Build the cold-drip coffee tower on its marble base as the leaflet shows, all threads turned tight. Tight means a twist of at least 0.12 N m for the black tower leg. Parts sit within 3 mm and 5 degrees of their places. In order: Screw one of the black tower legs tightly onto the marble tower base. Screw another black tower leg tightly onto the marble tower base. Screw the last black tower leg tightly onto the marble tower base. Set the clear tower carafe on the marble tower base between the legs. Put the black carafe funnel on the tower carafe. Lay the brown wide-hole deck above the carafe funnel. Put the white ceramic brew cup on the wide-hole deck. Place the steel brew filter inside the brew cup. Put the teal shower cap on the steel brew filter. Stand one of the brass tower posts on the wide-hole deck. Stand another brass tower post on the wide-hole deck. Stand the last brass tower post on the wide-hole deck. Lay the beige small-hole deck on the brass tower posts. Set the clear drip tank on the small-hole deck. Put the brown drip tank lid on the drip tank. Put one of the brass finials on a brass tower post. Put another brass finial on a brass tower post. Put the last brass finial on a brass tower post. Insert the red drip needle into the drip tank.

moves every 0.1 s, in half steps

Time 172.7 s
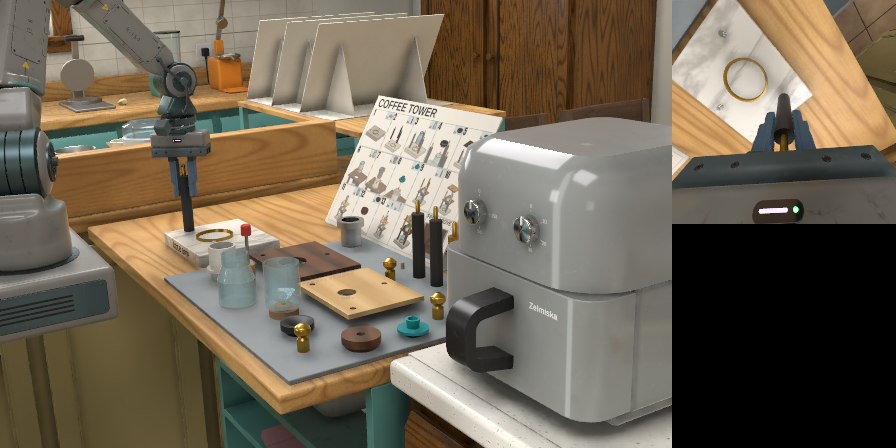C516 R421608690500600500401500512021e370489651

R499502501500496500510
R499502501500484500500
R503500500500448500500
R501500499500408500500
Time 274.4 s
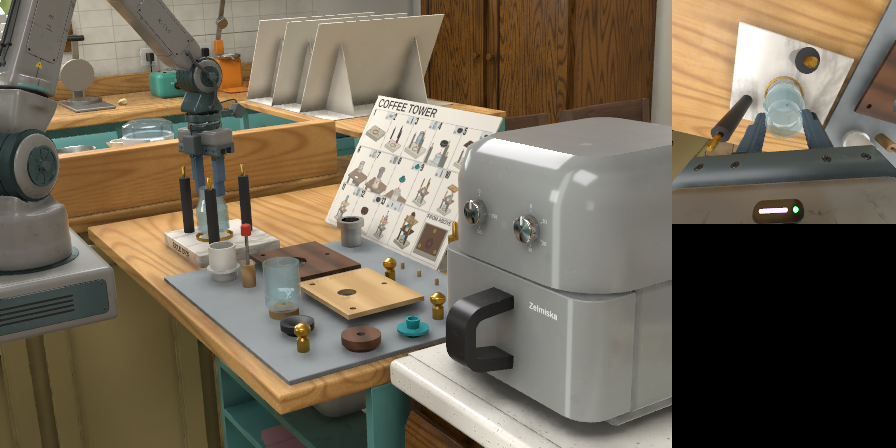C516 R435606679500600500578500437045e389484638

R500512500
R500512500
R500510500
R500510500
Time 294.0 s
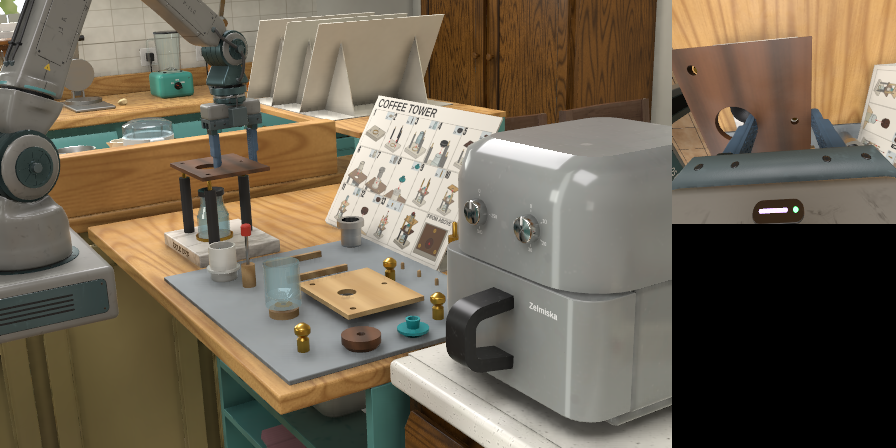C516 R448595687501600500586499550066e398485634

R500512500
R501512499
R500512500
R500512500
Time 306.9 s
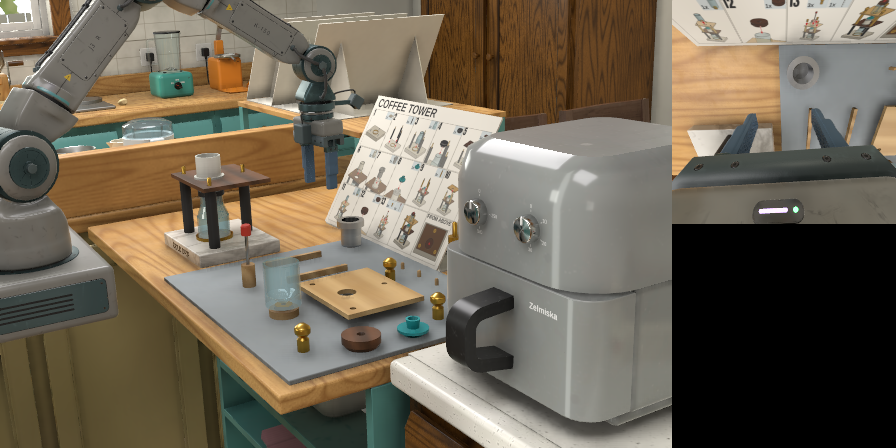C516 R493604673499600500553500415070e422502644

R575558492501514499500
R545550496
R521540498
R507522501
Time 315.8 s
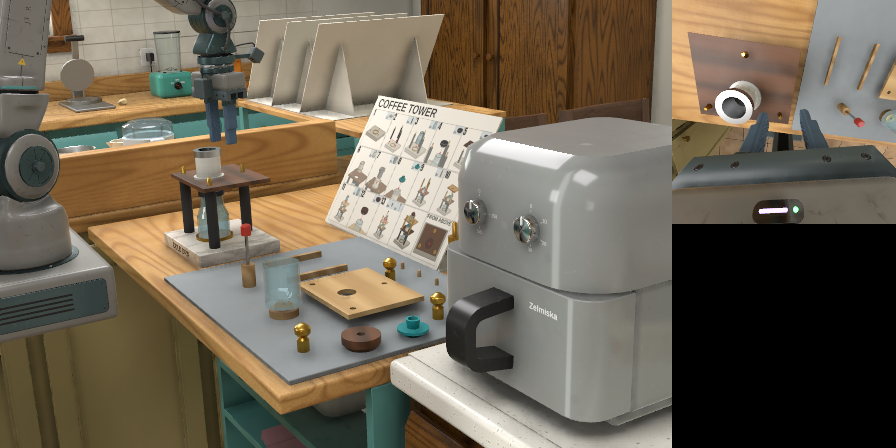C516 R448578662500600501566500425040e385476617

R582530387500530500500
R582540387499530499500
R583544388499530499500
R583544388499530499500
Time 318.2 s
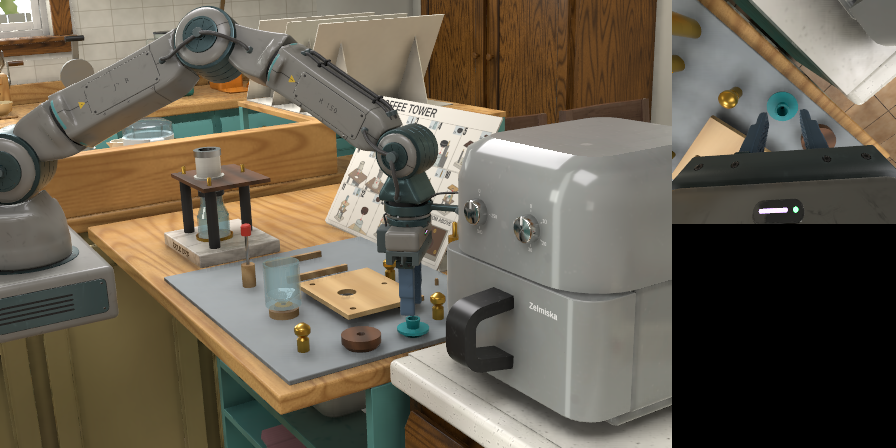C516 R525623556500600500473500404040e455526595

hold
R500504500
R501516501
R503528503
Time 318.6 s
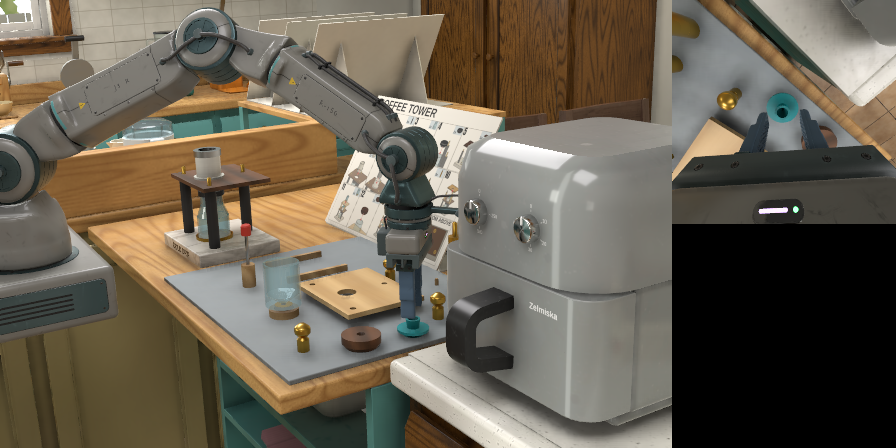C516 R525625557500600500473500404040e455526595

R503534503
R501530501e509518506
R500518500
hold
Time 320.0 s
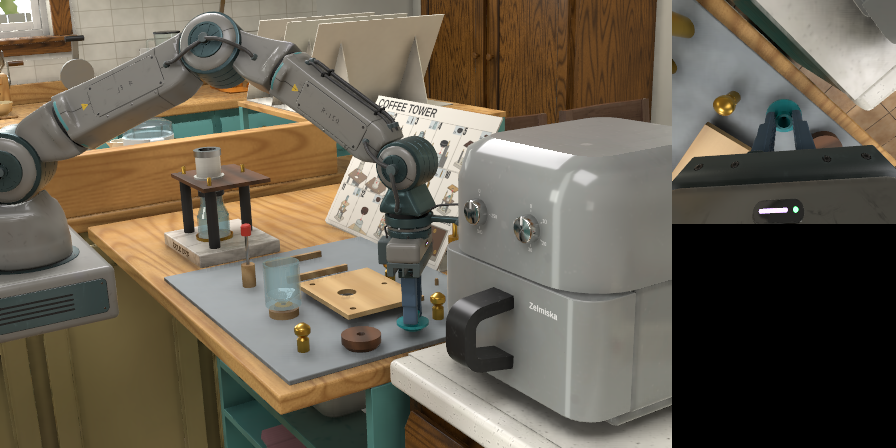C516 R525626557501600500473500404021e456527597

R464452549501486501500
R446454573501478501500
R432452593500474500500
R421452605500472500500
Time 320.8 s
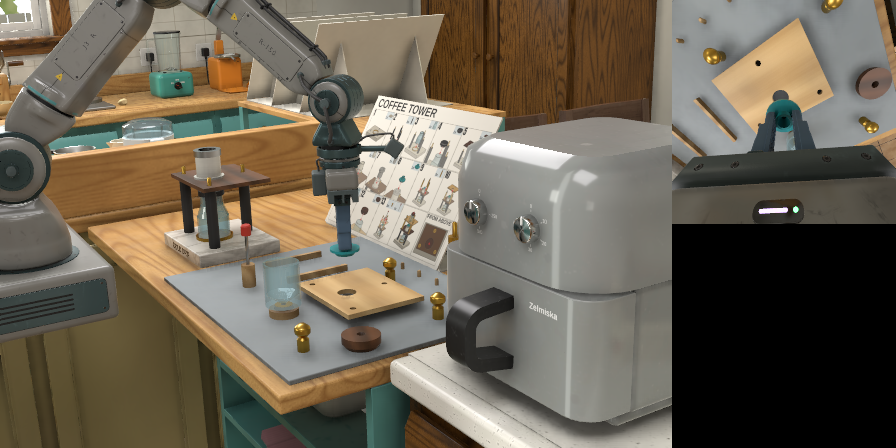C516 R499607592501600500507500400021e430496615

R418450610501470501500
R418450610501470501500
R420450609499470501500
R418450610499470501500
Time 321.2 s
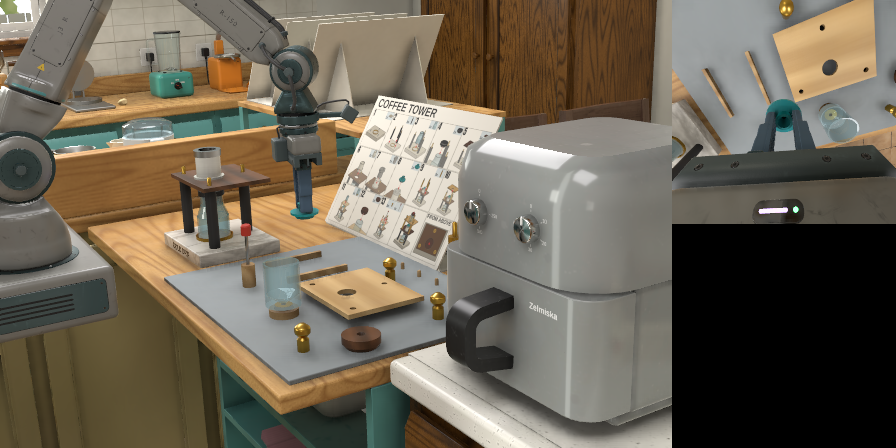C516 R483596614501600500528500404021e411485619

R418452610500470500500
R420450609501472501500
R420450609501472501500
R420450612500470503500
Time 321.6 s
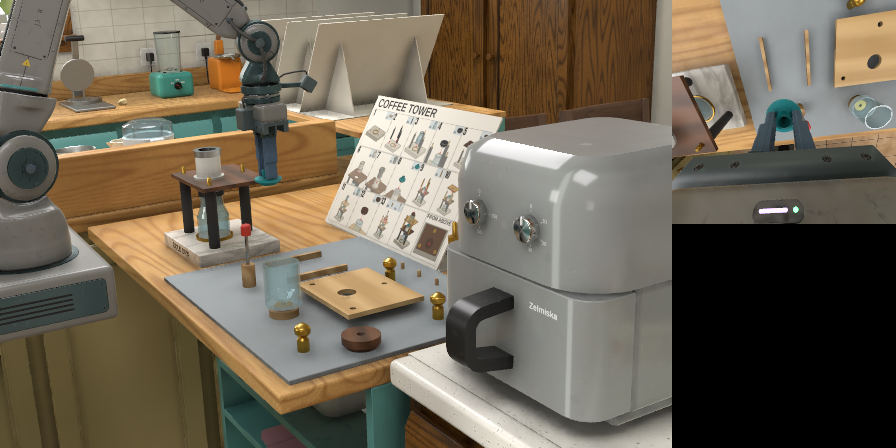C516 R467586637501600500547500412021e395479618

R418452610499470501500
R420452609500470500500
R420454609501470501500
R420460609501472501500
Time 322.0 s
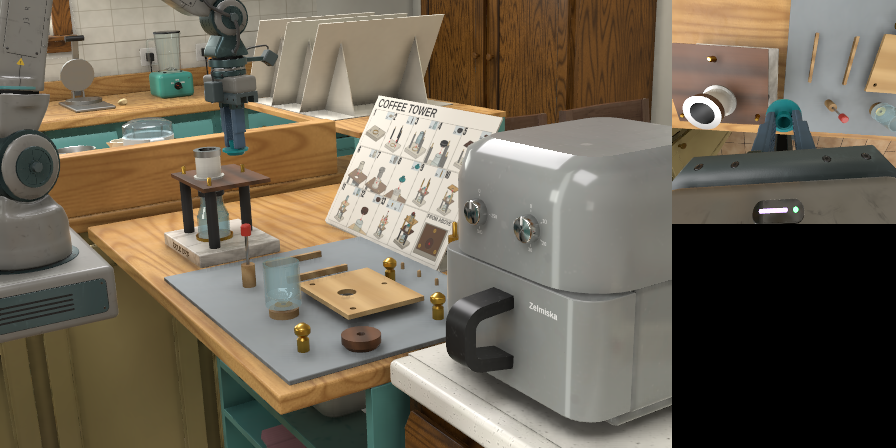C516 R450577659500600500564500423021e385476615

R424470605500472500500
R436486589500476500500
R450500566501480501500
R471518542
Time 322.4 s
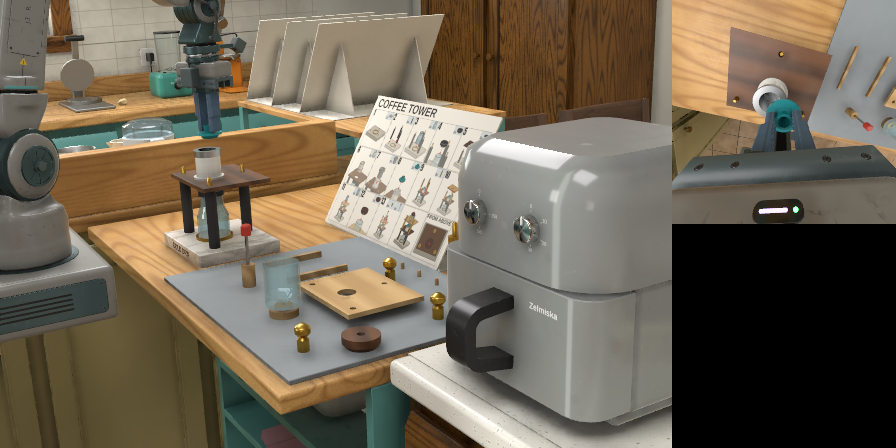C516 R437573677500600500576500435021e383476618

R483528523501496501500
R494522509
hold
R501500499
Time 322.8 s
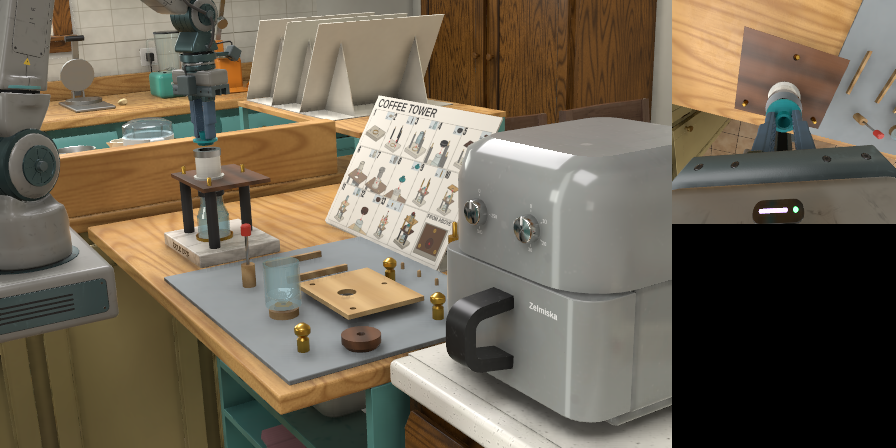C516 R435577680500600500577500437021e384477621

hold
hold
R500502500
R501506501
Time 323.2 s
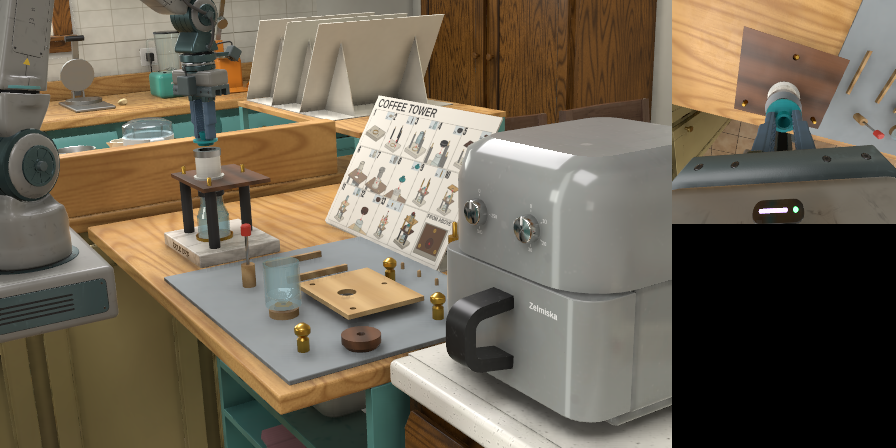C516 R435577679500600500577500437021e384477621

R500510503
R501512501
R500512500
R500512500
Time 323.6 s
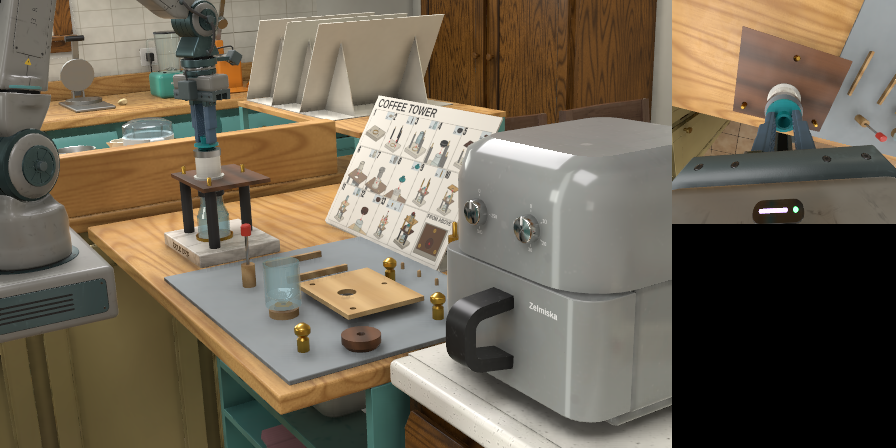C516 R435580680500600500577500437021e384477622

R500510500
R500510500
hold
R500506500
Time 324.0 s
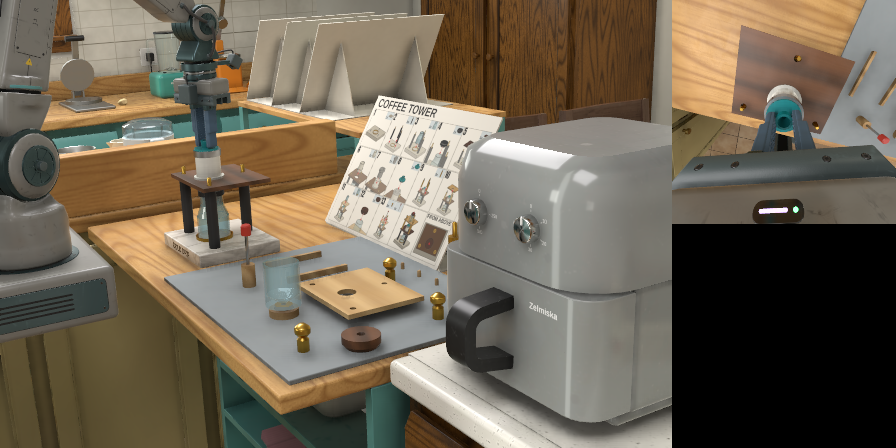C516 R435581680500600500577500437021e385478623

R500506500
R500500500
hold
hold
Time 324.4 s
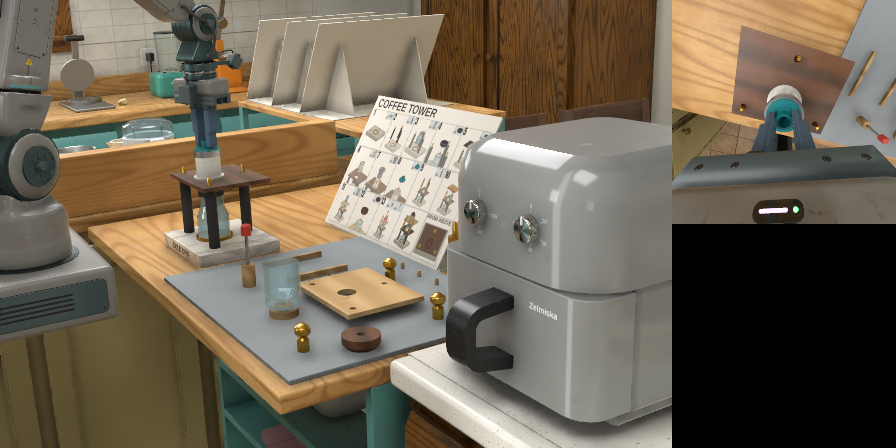C516 R435581680500600500577500437021e385478623

hold
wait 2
R500500500500500500514
hold
hold
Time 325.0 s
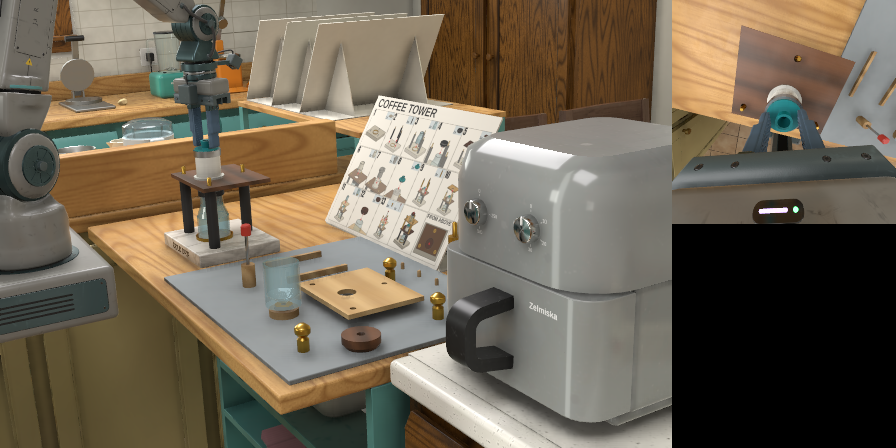C516 R435582680500600500577500437035e385478623

hold
R500498497
R503484497
R504464496
R515456487500504500500
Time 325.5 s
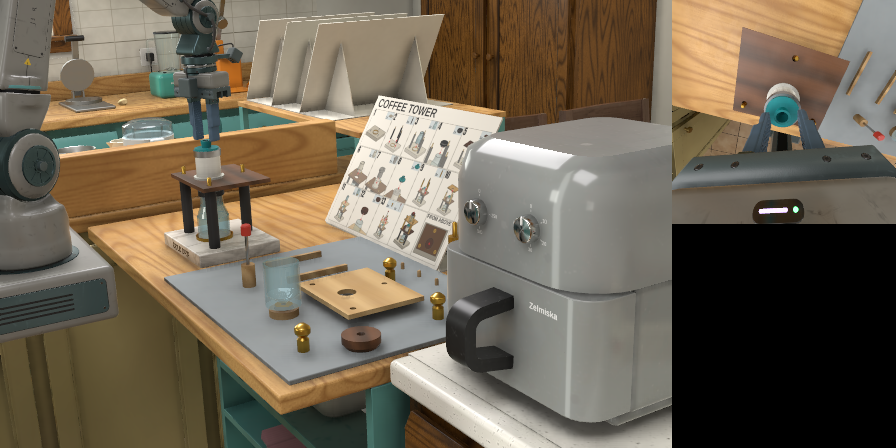C516 R436577679500600500577500437035e384477621

R532464475500510500506
R559478457500518500500
R581490439500524500500
R599502426500530500500
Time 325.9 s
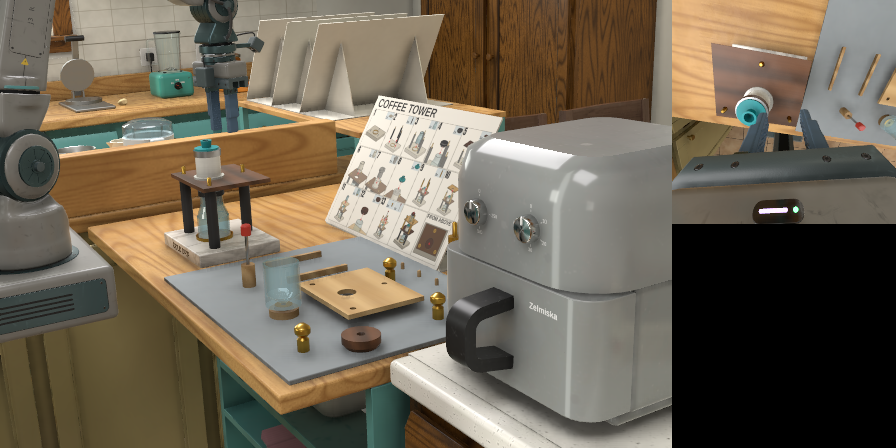C516 R448573670500600500568500427041e386477619

R609512419500532500500
R612520416500532500500
R612524416500534500500
R612526416499534499500
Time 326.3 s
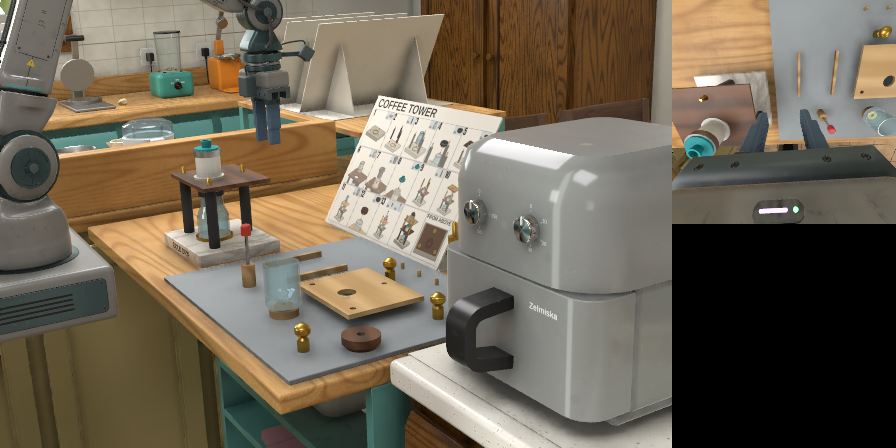C516 R471577653499600501549501413041e396480622

R613526417499534499500
R612524416499534499500
R612524416500534500500
R610524417501532499500
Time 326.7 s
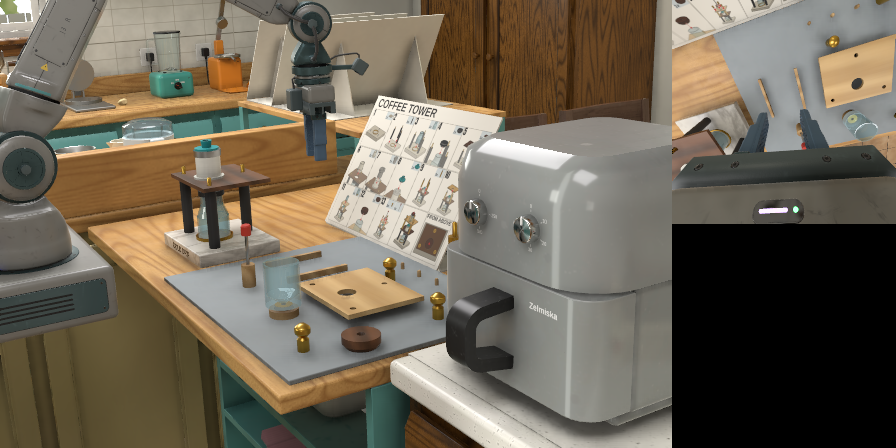C516 R493582637499600500528501404041e411486625

R612526416500532497500
R612526416499534499500
R610524417499534499500
R612524419501534499500e593576484
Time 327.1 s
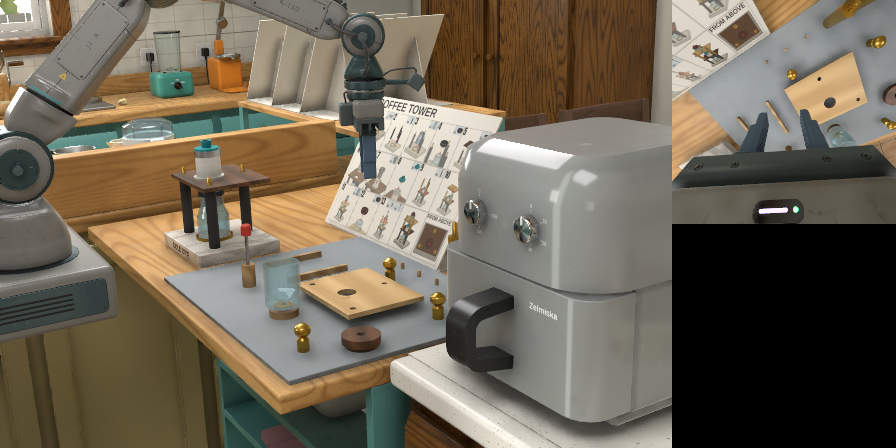C516 R515587620499600500505500400041e430498623

R610524417501534499500
R609526419499532499500
R608526420499532499500
R591522432500528497500
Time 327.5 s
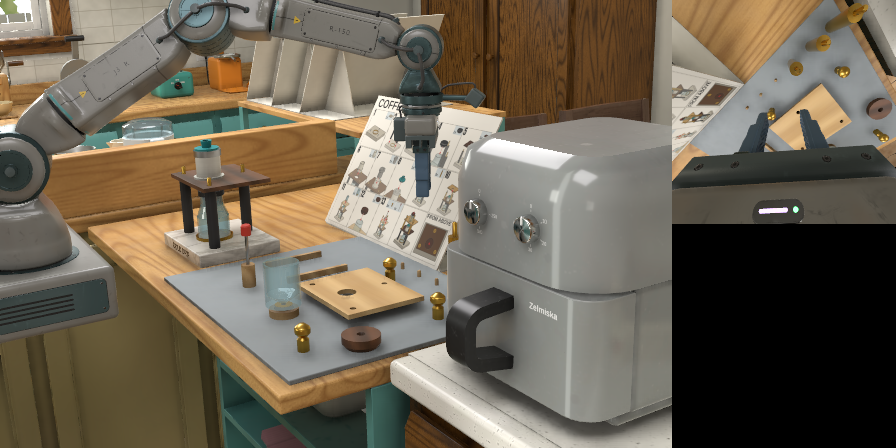C516 R537592603499600500482500402041e449517616

R574520446501524499500
R548524468501514499500
R527532481499508499500
R511524494499502499500
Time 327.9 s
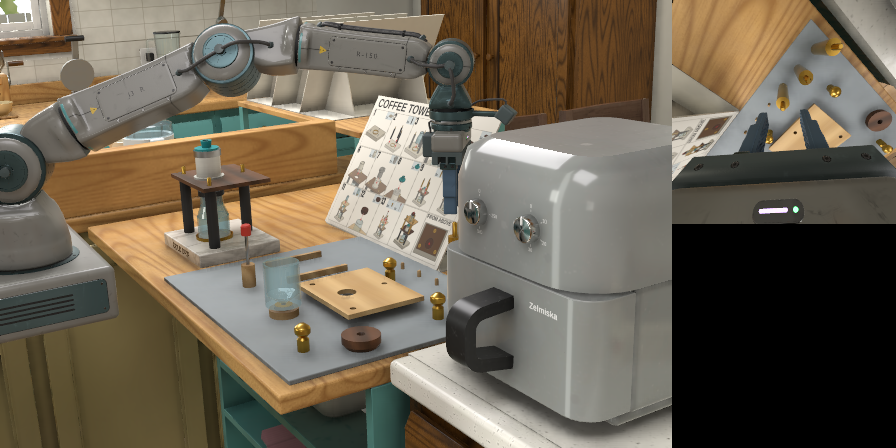C516 R546598597500600500473500404041e458533608

R503510497
hold
hold
hold
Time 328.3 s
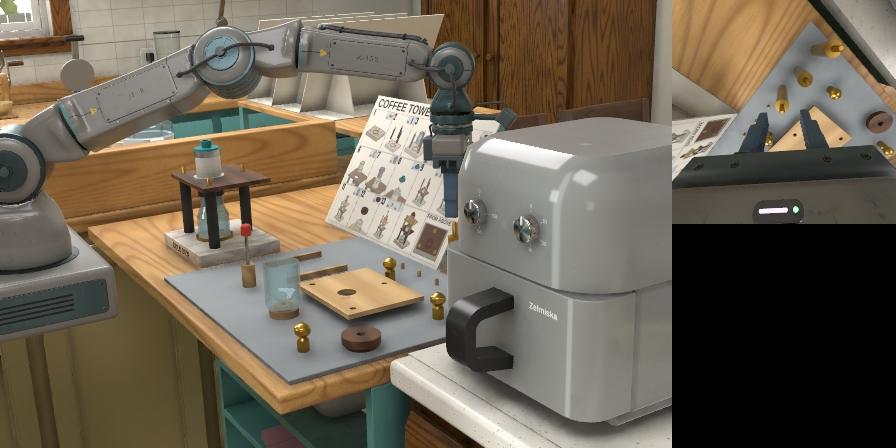C516 R546598597500600500473500404041e459534608

R501520504
R501546504
R501572504
R501578501
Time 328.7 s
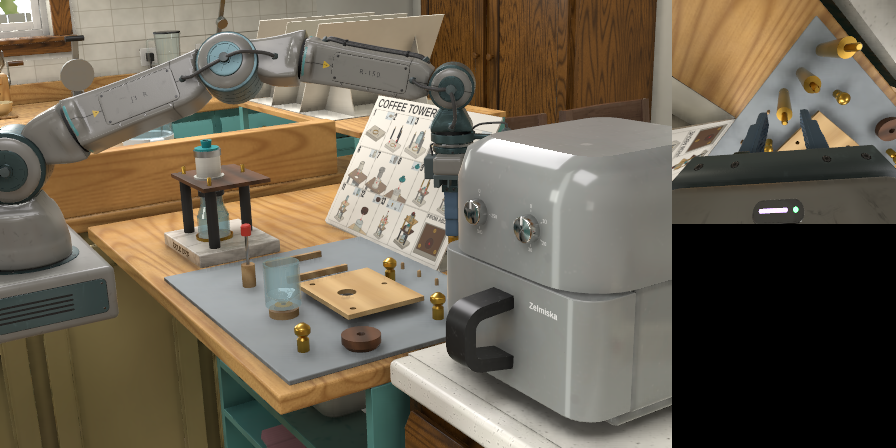C516 R546608597500600500473500404041e459536608

R501570499501500499500
R500556500
R500530500
hold
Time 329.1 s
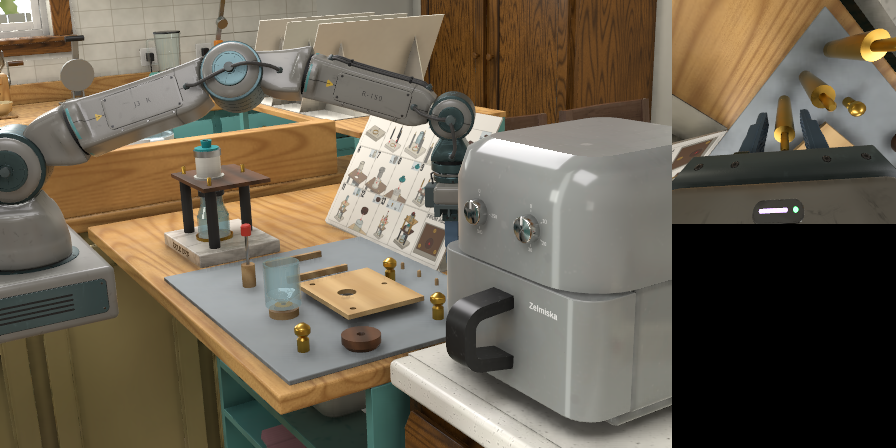C516 R546618597500600500473500404041e461540609

R500500500
R500500500500500500460
hold
hold
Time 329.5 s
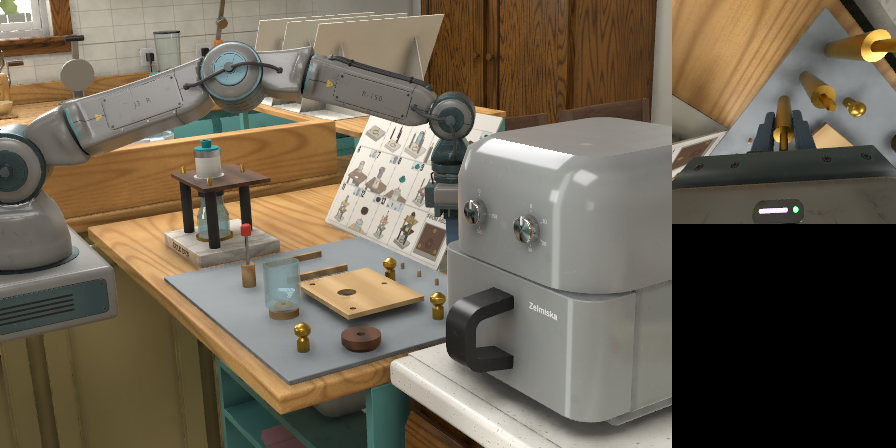C516 R546618597500600500473500404021e461540609

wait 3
R500476500
R500452500
R500428500
R497422500
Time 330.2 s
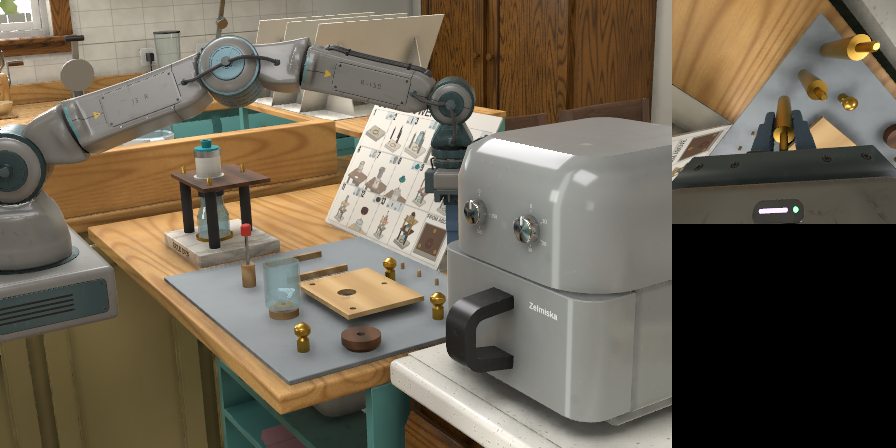C516 R546610597501600500473500404021e460537609

R490420504500498500500
R480426512500496500500
R459440530500490500500
R439452546499482501500
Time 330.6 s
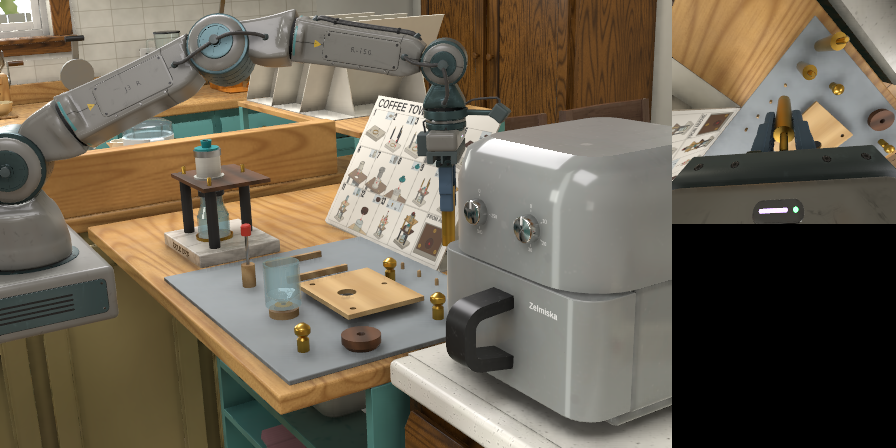C516 R543596600501600500476501403021e455527610

R415456565499474501500e426396559
R399452575500470500500e412392557
R392448580500470500500e403396548
R391448578500470503500
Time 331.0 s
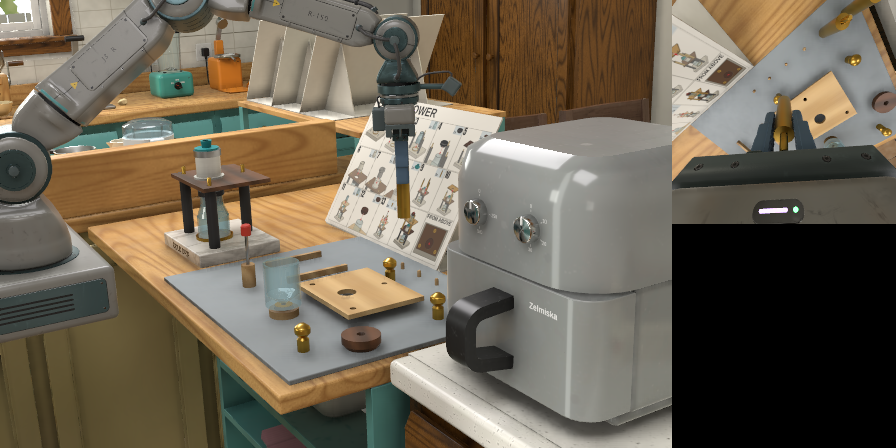C516 R524587614501600500495500400021e438505621

R391450578500468503500
R391450581500468503500
R391448581500468500500
R391448581500468500500
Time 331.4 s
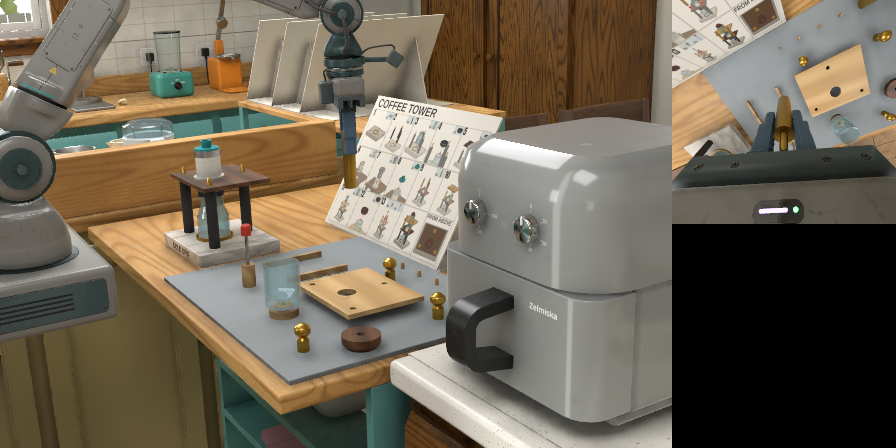C516 R502576630501600500517500401021e418490624

R391448581500468500500
R391448581500470503500
R391448581500470503500
R392450580499468501500
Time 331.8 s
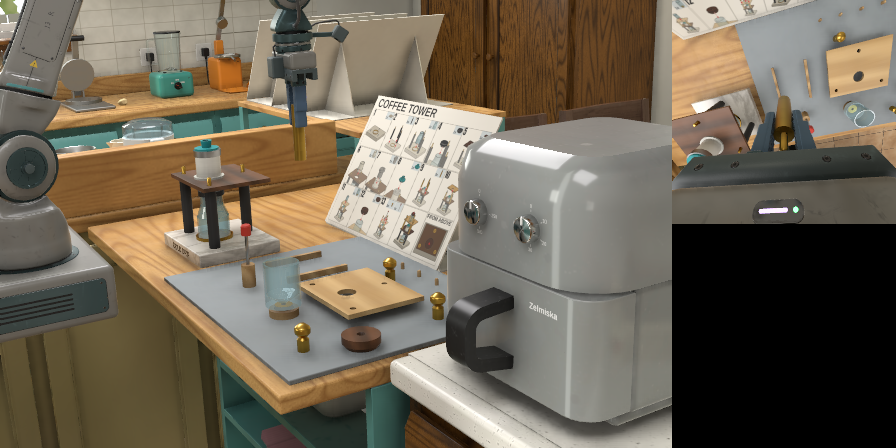C516 R480566646500600500538500408021e400481621

R392448580500468500500
R391448581500468500500
R392448582501470501500
R392452582500468503500
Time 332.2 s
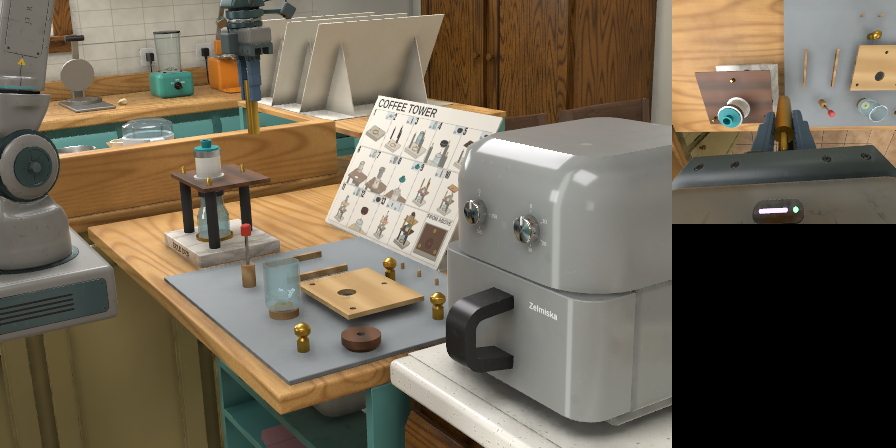C516 R458556663501600500558500418021e386476615

R391460584499468501500
R388472584500468500500
R391490581500470500500
R399506575501472501500
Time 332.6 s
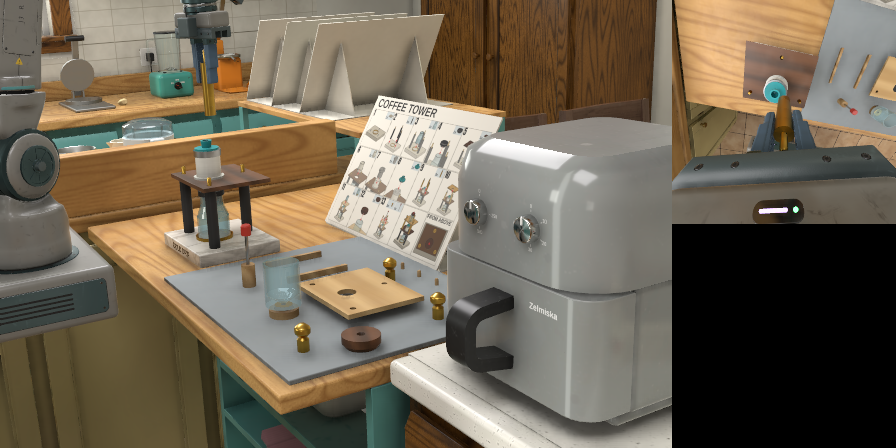C516 R436550679501600500574499433021e380475613

R419530561501474501500
R437552548501474501500
R458574532500476500500
R472584523500480500500
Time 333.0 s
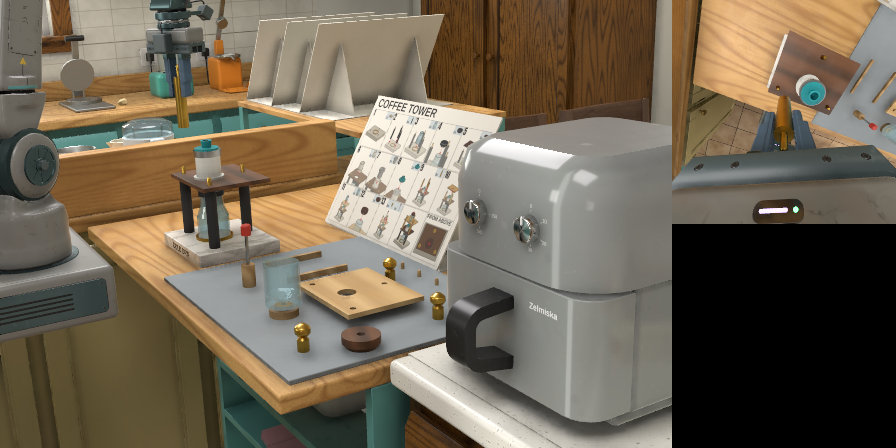C516 R423560689500600500585500447021e379475617

R485574513500488500500
R493554504
R499528499
hold
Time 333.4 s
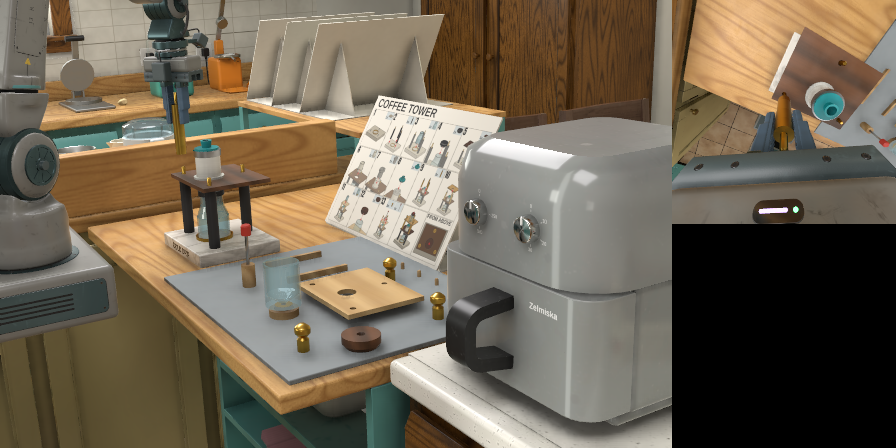C516 R420572691500600500588500452021e381476621

hold
hold
R500502500
R500506500501500501500
R500510500
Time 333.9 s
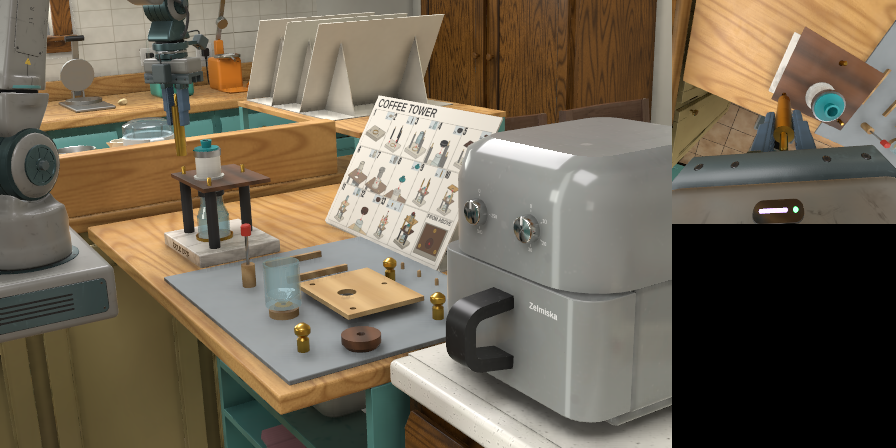C516 R420572691500600500588500452021e381476621

R500512500
R500512500
R500510500
R500510500
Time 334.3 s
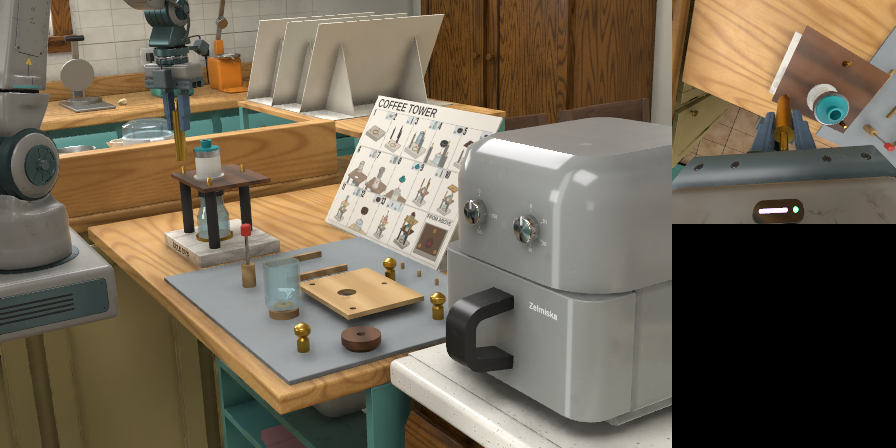C516 R420575691500600501588501452021e381477622

R501510499
R500512500
R500512500
R500512500
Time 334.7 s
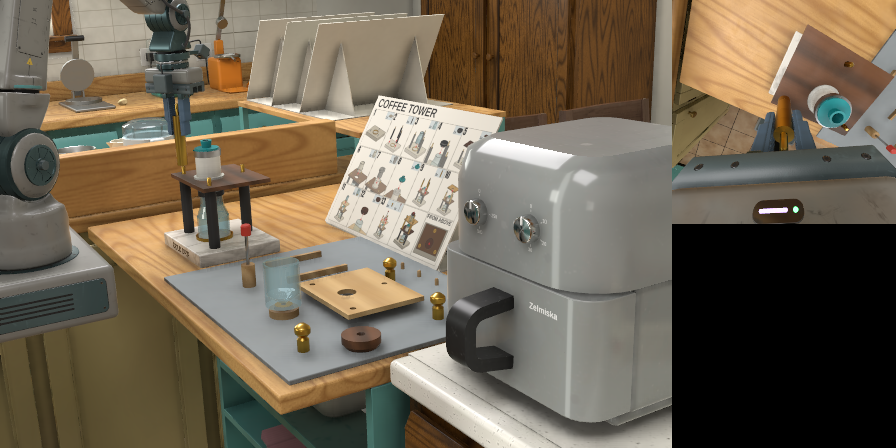C516 R420577691500600501588501452021e382477623

R500512500
R500510500
R500512500
R500510500
